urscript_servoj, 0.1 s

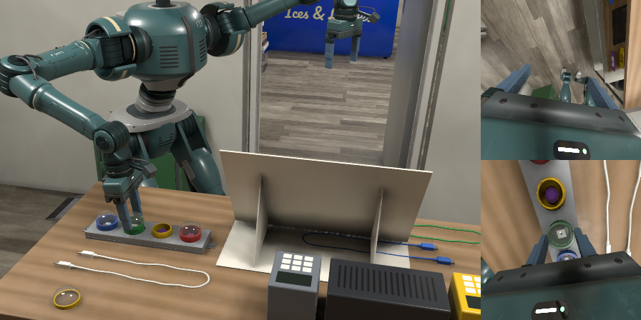R joints 97 74 -115 95 -88 64 -14, 451 -424 830, 12 8 -99, 56 -83 0, 51. L joints 126 45 -113 82 -66 98 -147, 500 290 1095, 0 0 -100, 0 -100 0, 110. Torso joints 352. Base. Camera 1387 -963 1492, -65 62 -43, 69 73 1
servoj([1.6894, 1.2932, -2.0054, 1.6609, -1.5288, 1.1088, -0.2491]) # right
rq_move(136) # right
servoj([2.1972, 0.7924, -1.9651, 1.4305, -1.1587, 1.7022, -2.5612]) # left
rq_move(0) # left
set_torso([0.352])
set_base([0.000, 0.000, 0.0000])

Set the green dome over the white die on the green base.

servoj([1.6845, 1.2915, -2.0066, 1.6591, -1.5300, 1.1030, -0.2491]) # right
rq_move(141) # right
set_base([0.000, 0.000, -0.0004])
